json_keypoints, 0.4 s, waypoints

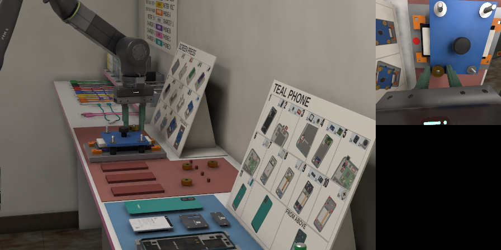R 555 94 66, 0 0 -100, -99 -10 0, 36. Base. Camera 207 -1673 498, 27 93 -23, 96 -28 1
{"arm": {"points": [554.7, 94.3, 185.6, 582.5, 96.9, 65.5, 526.7, 91.1, 65.6]}, "base": [0.0, 0.0, 0.000]}

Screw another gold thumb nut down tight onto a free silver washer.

{"arm": {"points": [556.0, 93.7, 200.2, 583.7, 96.3, 80.1, 527.8, 90.4, 80.2]}, "base": [0.0, -0.1, 0.000]}
